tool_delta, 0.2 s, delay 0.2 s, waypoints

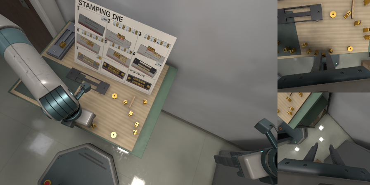R 344 512 -33, -1 100 1, 98 0 18, 50. L -163 651 105, 0 100 0, 93 0 -36, 15. Base. Camera 717, 10 94 34, 99 -10 0

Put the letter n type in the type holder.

R500500500500500499500 L561438463500500501485 B500500500
